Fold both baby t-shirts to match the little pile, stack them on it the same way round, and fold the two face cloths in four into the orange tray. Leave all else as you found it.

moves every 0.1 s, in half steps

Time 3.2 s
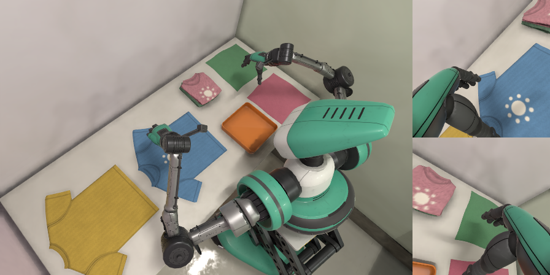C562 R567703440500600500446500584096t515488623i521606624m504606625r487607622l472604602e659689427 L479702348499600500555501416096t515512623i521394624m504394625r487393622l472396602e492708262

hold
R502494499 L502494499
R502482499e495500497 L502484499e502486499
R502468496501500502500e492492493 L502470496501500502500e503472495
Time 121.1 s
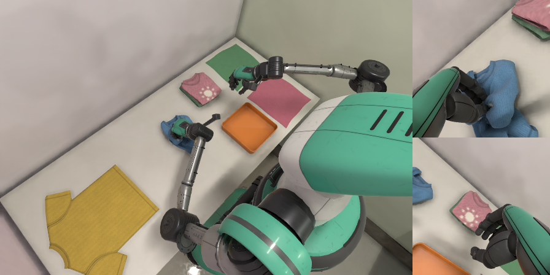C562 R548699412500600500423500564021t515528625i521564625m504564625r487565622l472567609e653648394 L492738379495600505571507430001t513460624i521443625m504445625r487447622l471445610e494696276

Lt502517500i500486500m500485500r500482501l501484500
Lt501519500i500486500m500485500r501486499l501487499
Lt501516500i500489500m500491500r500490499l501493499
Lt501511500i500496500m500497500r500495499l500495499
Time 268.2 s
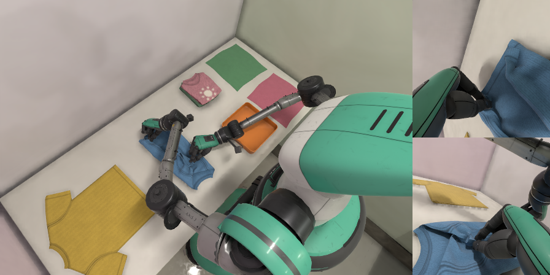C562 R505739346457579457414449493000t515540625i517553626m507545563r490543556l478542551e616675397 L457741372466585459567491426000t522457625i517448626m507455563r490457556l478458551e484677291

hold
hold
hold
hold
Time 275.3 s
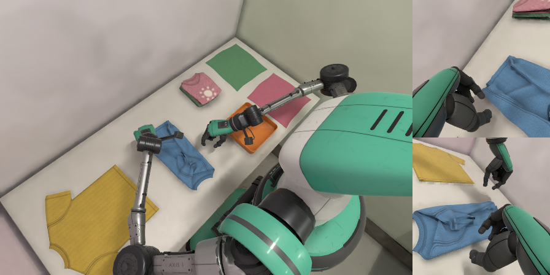C562 R520721357481597482402482507020t515523624i516571625m506544575r490540566l478540559e629662400 L463720357502600500533500406011t515472624i515435625m507456574r490460566l479461560e470672249

R460502481497524492500 L504522496501530493500e496492496
R456502480497526492500 L503524497501532493500
R454502478496526490500 L501524496501532493500
R453502477496526490500 L503524497501532493500
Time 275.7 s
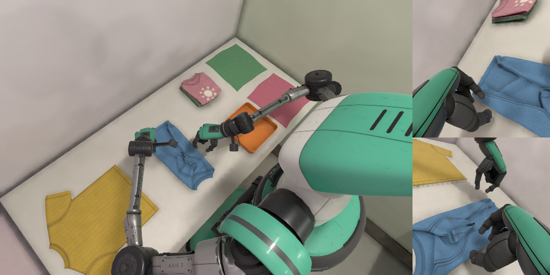C562 R512722352484597483404489525020t515522624i515571625m506544575r490540566l478540559e617670399 L464725356506600500512499401011t515472624i515435625m507456574r490460566l479461560e470672249

R451504475494524492500 L503522497503530494500
R447506474496524493500e425528483 L504522499503530497500
R443510473494522494500e422526477 L507522498500528500500
R444514471494522494500e426526473 L508524500499528501500
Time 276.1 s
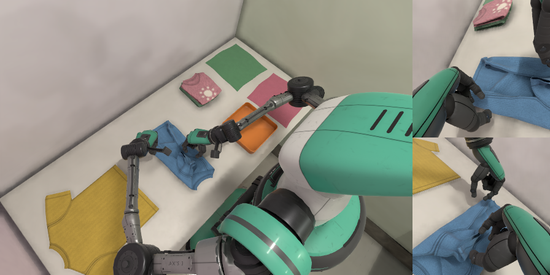C562 R501723347486597481409495541020t515522624i515571625m506544575r490540566l478540559e602676395 L465730356509600499490500400011t515472624i515435625m507456574r490460566l479461560e470673251

R450520474494522494500 L506524500500528503500
R460524481496518496500 L507524501501526501500
R473528488497514497500 L504526501501518501500
R484536493499508499500 L504528501500510500500
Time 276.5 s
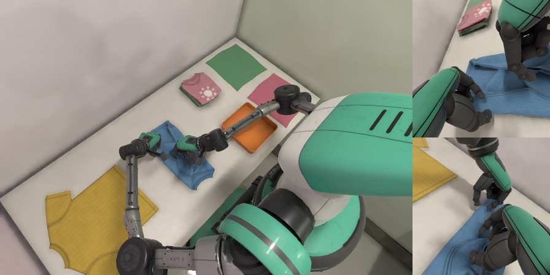C562 R493728342487597479415500553020t515522624i515571625m506544575r490540566l478540559e591681389 L466735356507600498473500404011t515472624i515435625m507456574r490460566l479461560e471675254

R491544494 L503530500
R496544496 L503526500
R497538497 L503522500
R500526500 L500514500
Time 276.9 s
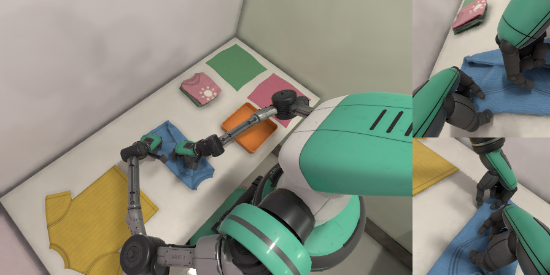C562 R491737342488597479416501554020t515522624i515571625m506544575r490540566l478540559e591684386 L466740356507600497472500404011t515472624i515435625m507456574r490460566l479461560e473677255

hold
R500502500
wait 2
L500500500
hold
L500502500
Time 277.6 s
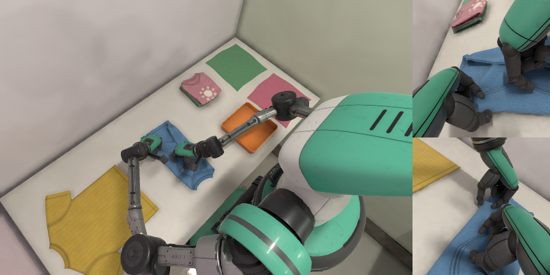C562 R491738341487597479416500554020t515522624i515571625m506544575r490540566l478540559e591685385 L466741356507600498472500404011t515472624i515435625m507456574r490460566l479461560e473677256

hold
L501502499
L503502500
L500502500
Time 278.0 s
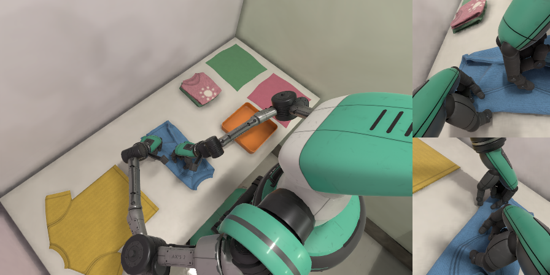C562 R491738341487597479416500554020t515522624i515571625m506544575r490540566l478540559e591685385 L466742356507600498472500404011t515472624i515435625m507456574r490460566l479461560e473678256

L500502500
L500502500
hold
L500502500
hold
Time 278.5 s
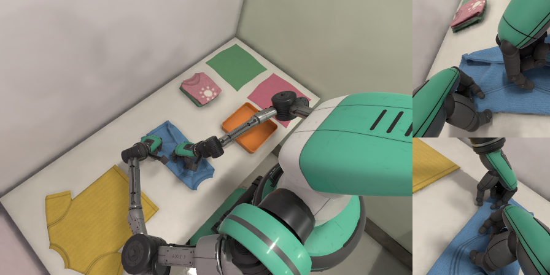C562 R491738341487597479416500554020t515522624i515571625m506544575r490540566l478540559e591685385 L466743356507600498472500404011t515472624i515435625m507456574r490460566l479461560e473678256

hold
hold
R504502504
R509504508
R513506512e513492510
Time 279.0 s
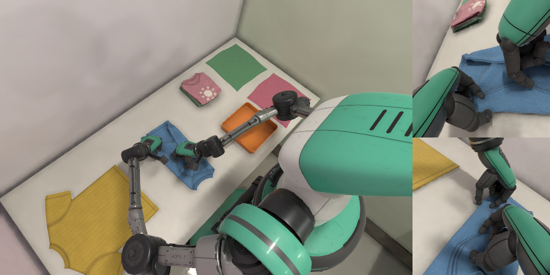C562 R492739343487597479416500554020t515522624i515571625m506544575r490540566l478540559e592685386 L466743356507600498472500404011t515472624i515435625m507456574r490460566l479461560e473678256

R516506515
R520506519
R522508521
R523506522
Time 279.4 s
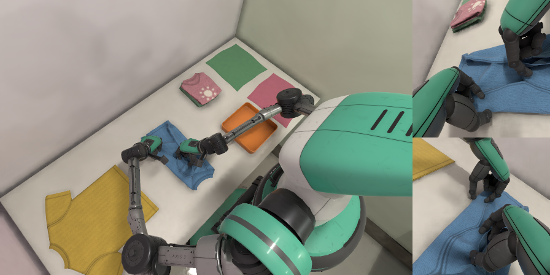C562 R496740346487597479416500554020t515522624i515571625m506544575r490540566l478540559e596684388 L466743356507600498472500404011t515472624i515435625m507456574r490460566l479461560e473678256

R523506522
R523504522
R522502521
R523500522
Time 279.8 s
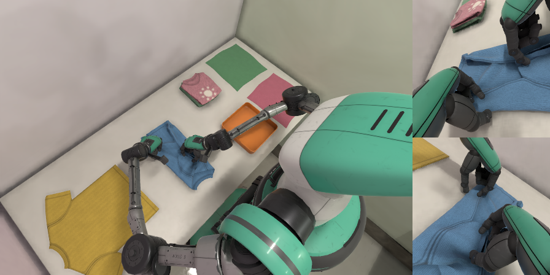C562 R501741351487597479416500554020t515522624i515571625m506544575r490540566l478540559e602683390 L466743356507600498472500404011t515472624i515435625m507456574r490460566l479461560e473678256

R526500522
R524500524
R522498521
R517490517e516484512
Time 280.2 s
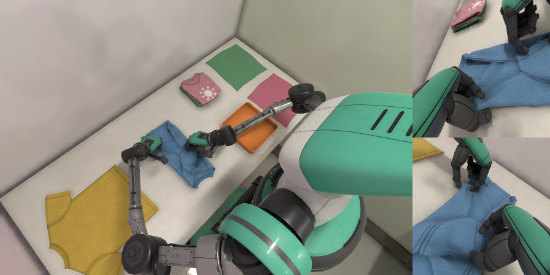C562 R505741356487597479416500554020t515522624i515571625m506544575r490540566l478540559e607681392 L466743356507600498472500404011t515472624i515435625m507456574r490460566l479461560e473678256

R514484511
R511474508
R511468505500498500500
R513466504504492501500
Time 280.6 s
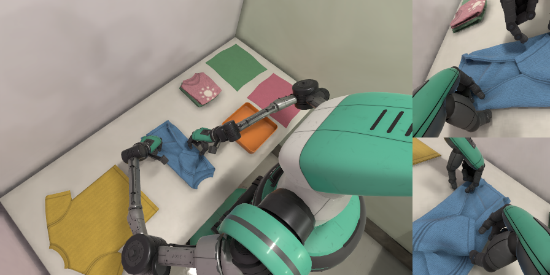C562 R508736358487597480415500553020t515522624i515571625m506544575r490540566l478540559e610678395 L466743356507600498472500404011t515472624i515435625m507456574r490460566l479461560e473678256

R513470501506486503500
R516472498509482503500
R517474497509480503500
R518476495509482503500
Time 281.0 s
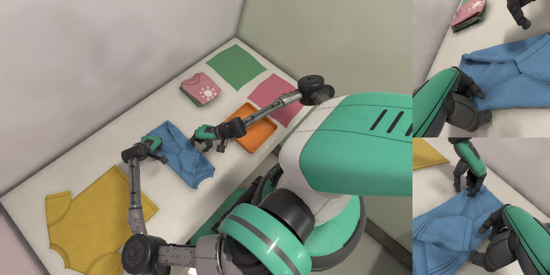C562 R511730357487598484409495542020t515522624i515571625m506544575r490540566l478540559e614674397 L466743356507600498472500404011t515472624i515435625m507456574r490460566l479461560e473678256

R515480493507484504500 Li500501501
R514484494506488503500
R510488496504490501500
R506492497
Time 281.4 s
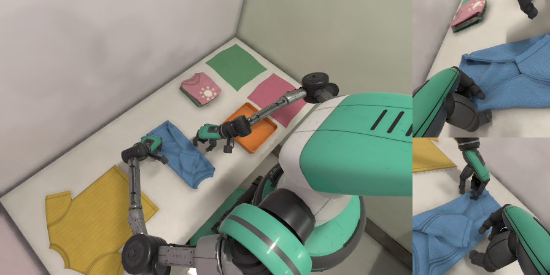C562 R514727357487598487406492534020t515522624i515571625m506544575r490540566l478540559e617671398 L466742356507600498472500404011t515472624i515435626m507456574r490460566l479461560e473678256

hold
Li500500499
hold
R503500500t500502500i500498500 L501500499i500499499
R511498500500496500500t500505500i500496500 L501488499
R521496501500492497500 L501474499
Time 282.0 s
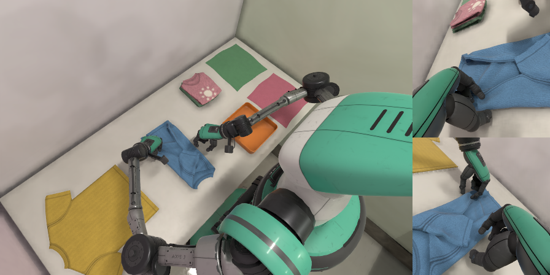C562 R514727356487598486406492533018t515524624i515570625m506544575r490540566l478540559e618671399 L467742356507600497472500404011t515472624i515435625m507456574r490460566l479461560e473678256

R530494501501488496500t500504500i500496500 L503462497
R535494498500488494500t500501500i500498500 L507456496
R537496497500488494500t501507498i501492498m500500498r500501498l501500499e527474507 L513456493500492500500
R535498495501490496500t499500500i500499500m501500500r499500500l501500500 L518460490500486497500
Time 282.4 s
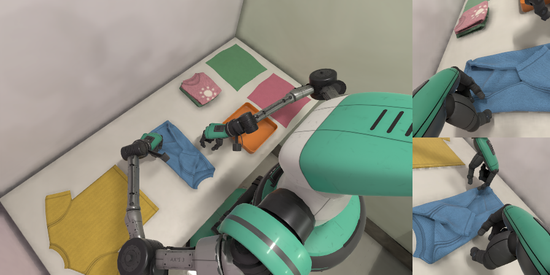C562 R521726357491599486403495525012t515528624i516566625m506544574r490540566l478540559e623666400 L468734355507600498474500404011t515472624i515435625m507456574r490460566l479461560e471675253

R532500492500492497500t500506499i500494499m500500499r500500499l501500499 L528466485500482497500
R531502491499494496500t499498501i499502501m500500501r500500501l500499501 L536470482500480497500
R527502492500494494500t500502500i500498500 L549472478499480499500
R524502493501492496500t500497501i500503501l500500501 L556476476499482499500
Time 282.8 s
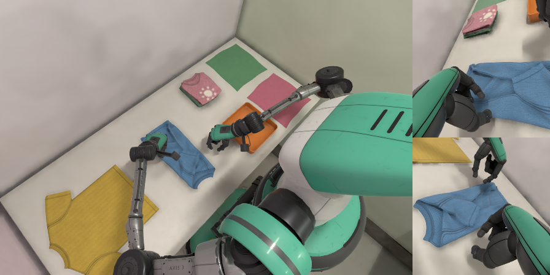C562 R528726355494599486402497520008t515531624i515564625m506544574r490540566l479539559e628664400 L475727352509600499487500401011t515472624i515435625m507456574r490460566l479461560e471673246

R521502493500492497500 L559482473500482497500
R515504493500494497500 L558488475500484497500
R510504493500496497500 L552494478499488499500
R506504494 L541498484499490499500
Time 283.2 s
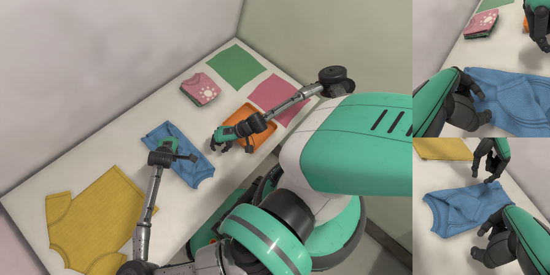C562 R531727354497599486401499515011t515529624i516565625m506544574r490540566l479539560e630663400 L487725348510600500498500400011t515472624i515435625m507456574r490460566l479461560e472673240

R503502497499498499500 L522500491
L508498497
hold
hold
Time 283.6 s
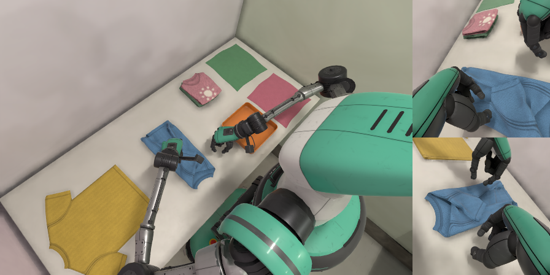C562 R532727354498599486401500515011t515529624i516565625m506544574r490540566l479539560e630663400 L490725346510599500501500400011t515472624i515435625m507456574r490460566l479461560e472673239

hold
B501501500
B502503500
B504505500
B505507500
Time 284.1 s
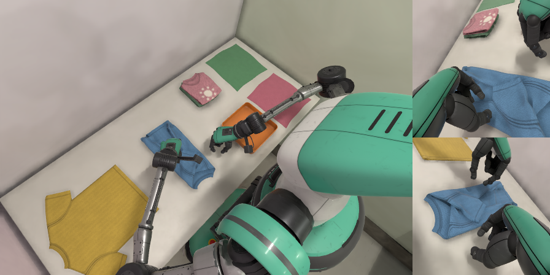C562 R530727353498599486401500515011t515529624i516565625m506544574r490540566l479539560e629663400 L488724346510599500501500400011t515472624i515435625m507456574r490460566l479461560e471673239

B506508500
B505508500
B505507501
B505506501
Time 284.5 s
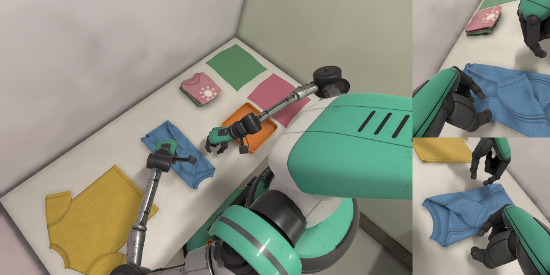C562 R526727352498599486401500514011t515529624i516565625m506544574r490540566l479539560e625663399 L484724345510599500501500400011t515472624i515435625m507456574r490460566l479461560e467673238

B504505500
hold
hold
hold
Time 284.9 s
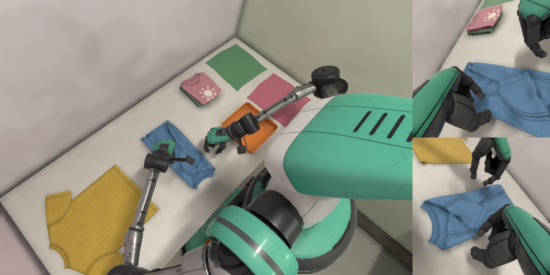C562 R525727352498599486401500514011t515529624i516565625m506544574r490540566l479539560e623663399 L483725345510599500501500400011t515472624i515435625m507456574r490460566l479461560e465673238

hold
hold
hold
hold
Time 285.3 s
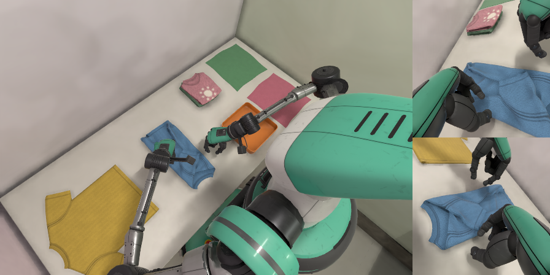C562 R525727352498599486401500514011t515529624i516565625m506544574r490540566l479539560e623663399 L483725345510599500501500400011t515472624i515435625m507456574r490460566l479461560e465673238

hold
hold
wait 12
R497500497 L506500491500498500500
R493500493 L511500483
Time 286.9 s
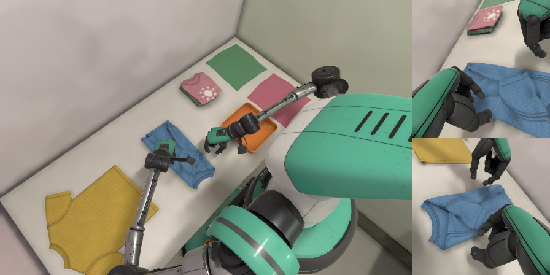C562 R525727352498599486401500514011t515529624i516565625m506544574r490540566l479539560e623663399 L483725345510599500501500400011t515472624i515435625m507456574r490460566l479461560e466673237

R488500489 L518500473500496500500
R487500485501502499500 L523502467500494497500
R487502485 L526504464500492497500
R486504486503502500500 L529506461500492500500
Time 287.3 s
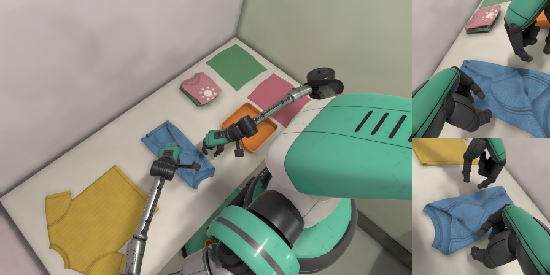C562 R522727349498599486401500515011t515529624i516565625m506544574r490540566l479539560e619665399 L488725339511599501505500400011t515472624i515435625m507456574r490460566l479461560e467672231

R487504487 L529508461500492500500
R490504487 L529510464499492499500
R493506490 L529510467500492497500
R494510492503502500500 L529512467500494497500
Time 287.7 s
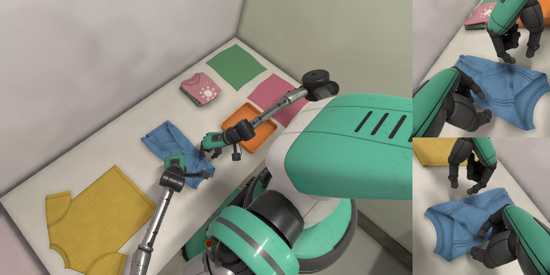C562 R520728347498599487401500516011t515529624i516565626m506544574r490540566l479539560e616668398 L494727332512599501511500401011t515472624i515435625m507456574r490460566l479461560e469671225

R498512490 L528516468499494499500
R505516489 L529520473500494500500
R510520487 L527524478500494500500
R512522484 L524528481500494500500
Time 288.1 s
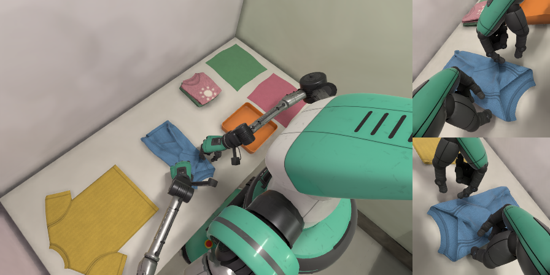C562 R521732345498599488401500517011t515529624i516565626m506544574r490540566l479539560e615671397 L500731326512599502515500401011t515472624i515435625m507456574r490460566l479461560e471671221

R514520483 L520526486500494500500
R513516487 L515520490
R507510493 L508510494
hold
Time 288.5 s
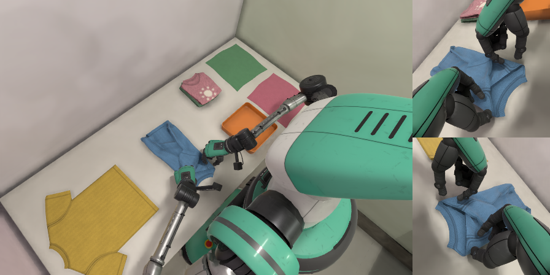C562 R523735343498599488401500517011t515529624i516565626m506544574r490540566l479539560e616673396 L503735324512599502518500402011t515472624i515435625m507456574r490460566l479461560e473673220

hold
hold
R500504500 L500506500
R499510499 L501512501
R500516497 L501516501
